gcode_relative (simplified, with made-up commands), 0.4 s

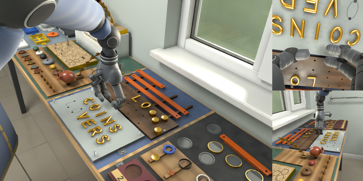R 554 131 39, -3 3 -100, -62 78 4, 32, tips 0 -28 160, 15 26 161, -15 26 160. Base. Camera 596 -680 623, 6 83 -55, 100 -6 2

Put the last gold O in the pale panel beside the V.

G91 G1 X94.4 Y16.7 Z-0.9 A-1.7 B-0.9 C5.5 S31.3
